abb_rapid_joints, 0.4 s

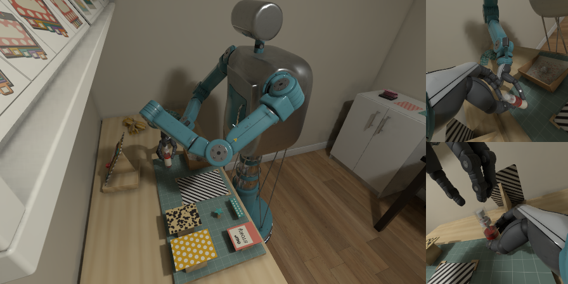R joints 34 34 -73 98 153 22 -36, 461 8 892, 14 89 -44, 99 -15 2, 26, tips 16 25 124, 21 66 125, 4 66 126. L joints 56 12 -44 83 74 -91 -50, 460 13 994, 0 0 -100, 21 98 0, 46, tips 15 -16 125, 24 -78 125, 7 -77 125. Torso joints 369. Base. Camera 491 807 1550, -25 -77 -59, -96 29 3
T_ROB_R: MoveAbsJ [34.3,33.6,-72.7,98.3,153.2,21.9,-35.6], vmax, fine, tool0;
T_ROB_R: g_MoveTo 26.3;
T_ROB_R: Set_thumb [15.9,25.0,124.1];
T_ROB_R: Set_index [20.7,66.3,125.1];
T_ROB_R: Set_middle [4.0,66.4,125.6];
T_ROB_L: MoveAbsJ [55.9,11.8,-43.5,83.3,73.6,-91.4,-50.5], vmax, fine, tool0;
T_ROB_L: g_MoveTo 46.0;
T_ROB_L: Set_thumb [15.5,-16.5,124.6];
T_ROB_L: Set_index [23.6,-77.5,125.4];
T_ROB_L: Set_middle [6.7,-77.4,125.2];
Set_torso [368.9];
Set_base [0.0,0.0,0.0];

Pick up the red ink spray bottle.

T_ROB_R: MoveAbsJ [34.3,33.6,-72.7,98.4,153.3,22.0,-35.6], vmax, fine, tool0;
T_ROB_R: g_MoveTo 11.6;
T_ROB_R: Set_thumb [16.1,37.4,121.7];
T_ROB_R: Set_index [20.5,59.4,123.3];
T_ROB_R: Set_middle [4.1,61.7,123.9];
T_ROB_L: MoveAbsJ [55.7,11.6,-43.7,82.3,73.7,-91.2,-51.5], vmax, fine, tool0;
T_ROB_L: g_MoveTo 44.3;
T_ROB_L: Set_thumb [15.4,-18.1,124.6];
T_ROB_L: Set_index [23.6,-76.0,125.4];
T_ROB_L: Set_middle [6.6,-75.9,125.2];
Set_base [-0.2,0.0,0.0];
